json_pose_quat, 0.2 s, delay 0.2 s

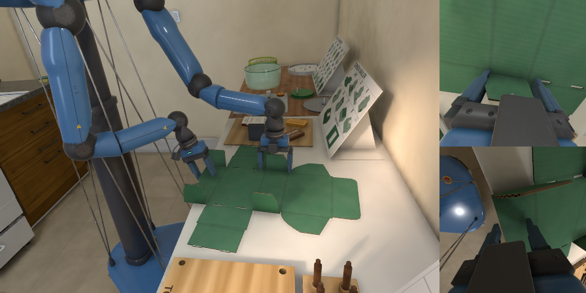R 317 -15 813, 34 1 -94, 94 3 34, 56. L 564 67 817, 0 -5 -100, -100 -3 0, 94. Base. Camera 753 -875 1426, -35 81 -47, 94 33 -11
{"right": {"position": [0.317, -0.015, 0.813], "rotation": [0.123, 0.686, 0.706, 0.125], "gripper": 0.056}, "left": {"position": [0.564, 0.067, 0.817], "rotation": [0.019, 0.717, -0.696, 0.019], "gripper": 0.094}, "base": [0.000, 0.000, 0.000]}

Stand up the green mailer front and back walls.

{"right": {"position": [0.329, -0.015, 0.822], "rotation": [0.122, 0.686, 0.706, 0.125]}, "left": {"position": [0.559, 0.066, 0.814], "rotation": [0.019, 0.718, -0.695, 0.020]}}
